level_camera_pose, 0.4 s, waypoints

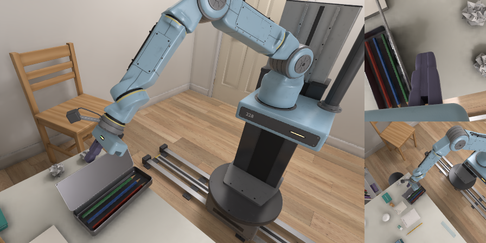R -211 379 388, -48 75 -46, -69 0 73, 0. Camera 467, 4 54 84, 100 -8 0
R447595347452575454431500573000

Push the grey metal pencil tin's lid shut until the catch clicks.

R452593343452575454432501573000
